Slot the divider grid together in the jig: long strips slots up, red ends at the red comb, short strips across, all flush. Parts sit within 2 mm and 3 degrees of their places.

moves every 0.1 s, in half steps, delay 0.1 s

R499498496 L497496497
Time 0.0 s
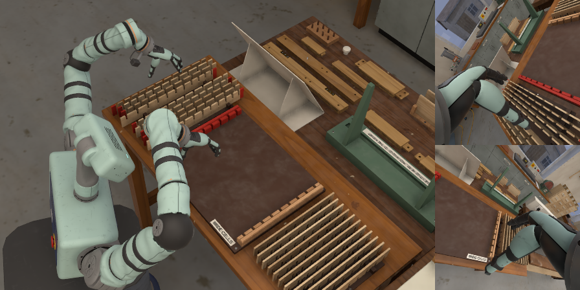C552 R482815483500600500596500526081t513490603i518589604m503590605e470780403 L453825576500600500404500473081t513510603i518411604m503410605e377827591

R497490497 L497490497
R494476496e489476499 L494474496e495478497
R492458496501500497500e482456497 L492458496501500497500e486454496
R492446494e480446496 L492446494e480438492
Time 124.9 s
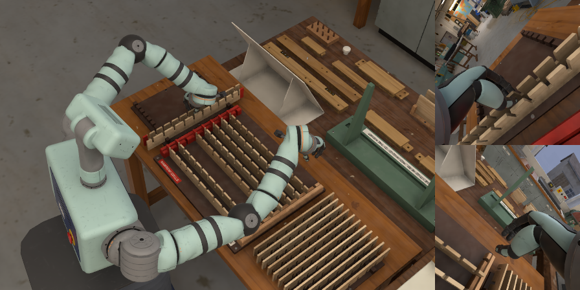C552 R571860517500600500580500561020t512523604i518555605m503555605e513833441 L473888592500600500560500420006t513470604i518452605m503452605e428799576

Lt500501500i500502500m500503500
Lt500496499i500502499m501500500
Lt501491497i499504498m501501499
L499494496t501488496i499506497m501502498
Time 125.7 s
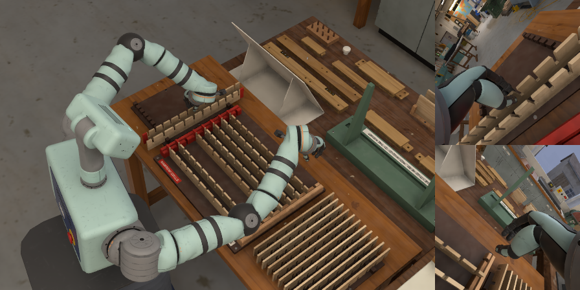C552 R571860517500600500580500561020t512523604i518555605m503555605e513833441 L473884592500600500560500420002t513468604i518454605m504453605e427797576

L499428496
L499432496
L499446498
L499464498
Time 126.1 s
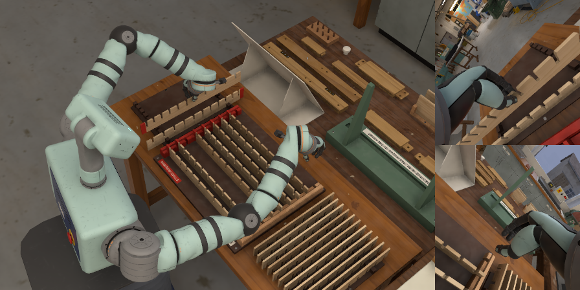C552 R571860517500600500580500561020t512523604i518555605m503555605e513833441 L473870592501600500560500420002t513468604i518454605m504453605e423789575

L499480498
hold
hold
hold
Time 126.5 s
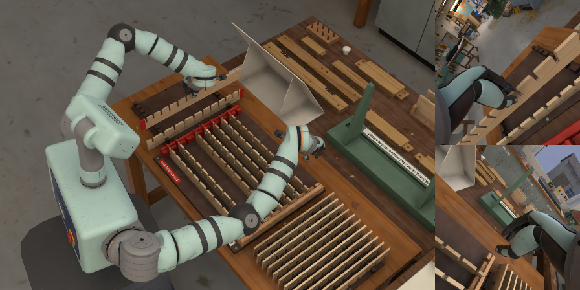C552 R571860517500600500580500561020t512523604i518555605m503555605e513833441 L473867592500600500560500420002t513468604i518454605m504453605e422787574

L508494491500506500500
R497494497 L520492485500514500500
R497494497500502500500 L537492477502524499500
L551490470502530499500
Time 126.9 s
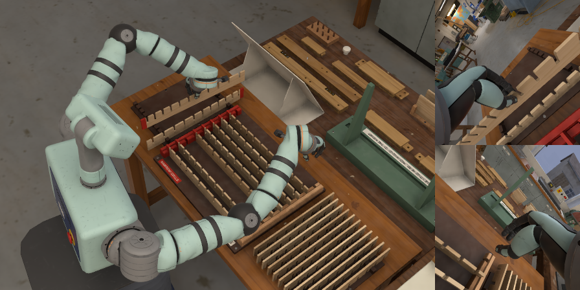C552 R571860517500600500580500561020t512523604i518555605m503555605e513833441 L475867591500600500556500417002t513468604i518454605m504454605e423786573

L556488467500534500500
L556490467500536500500
L556490465500536500500
L558488464499536498500
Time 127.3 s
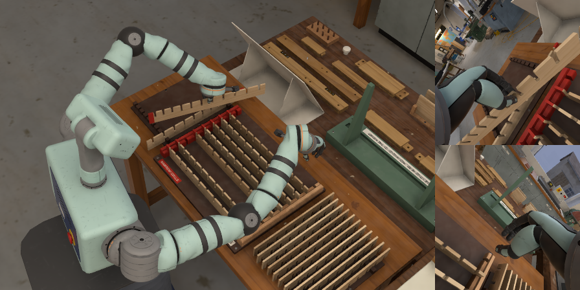C552 R571860517500600500580500560020t512523604i518555605m503555605e513833442 L489865583500600500530500405002t513468604i518454605m504454605e430786569

L558488466499538498500
L556490467499538498500
L556490467500536500500
L556490467500536500500
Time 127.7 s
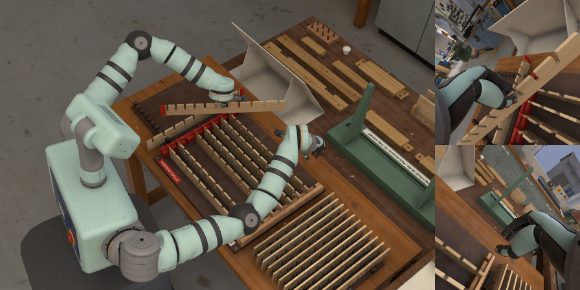C552 R571860517500600500580500560020t512523604i518555605m503555605e513833442 L502864576500600500503500400002t513468604i518454605m504454605e436786566

L556494465501536497500
L556496465501536497500
L556500465499536498500
L555502463499536498500t502489496i499507498
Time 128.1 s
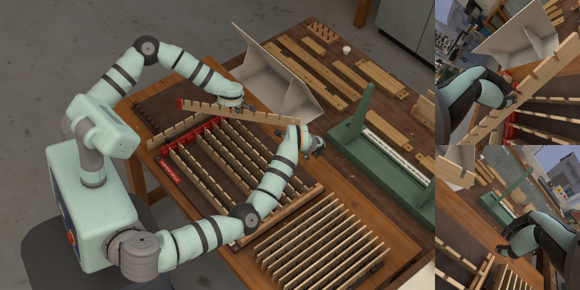C552 R571860517500600500580500560020t512523604i518555605m503555605e513833442 L514863570500600501479501402002t513468604i518454605m504454605e442788562

L555502463499536498500
L554502465499536498500
L553504463499536498500
L555504463499538498500
